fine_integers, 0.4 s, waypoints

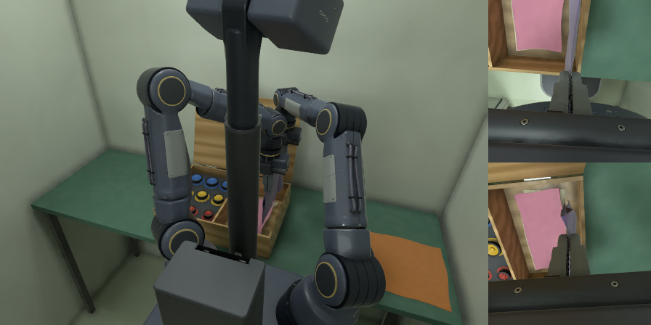R 538 55 247, 0 0 -100, 0 -100 0, 2. L 356 55 247, 1 0 -100, 0 -100 0, 2. Base. Camera -417 -138 846, 79 28 -54, 33 -94 0
53828,5478,24715,-31387,57,38,218,35579,5503,24729,31373,39,165,214,0,0,0

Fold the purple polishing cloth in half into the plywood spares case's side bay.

53859,6179,24711,-31354,58,9,0,35640,6256,24742,31407,45,136,0,1,-8,0
